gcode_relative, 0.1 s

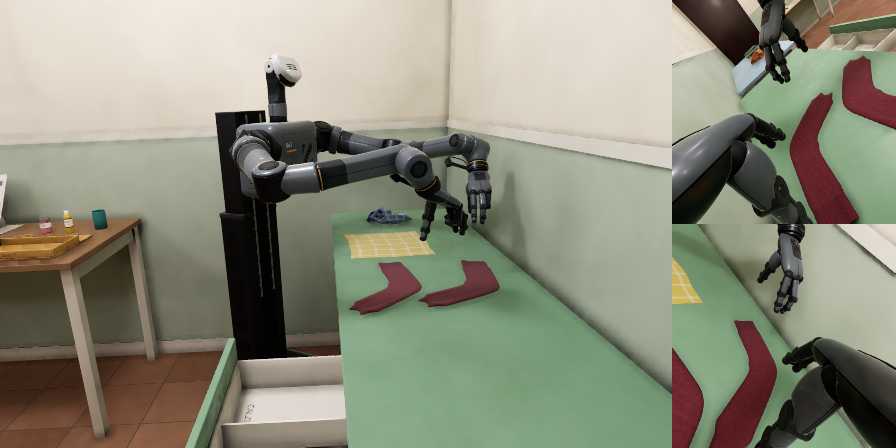R 672 -184 992, 0 1 -100, 60 80 0, 96, tips 17 -13 122, 29 106 123, 6 107 125, -13 41 67. L 709 82 982, 0 0 -100, -36 93 0, 96, tips 17 13 122, 29 -106 123, 6 -107 125, -13 -40 67. Base. Camera 947 -1328 1338, -44 86 -26, 89 45 -4

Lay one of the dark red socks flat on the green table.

T1 G91 G1 X0.0 Y-0.1 Z-11.5
T2 G91 G1 X0.0 Y-0.1 Z-11.1
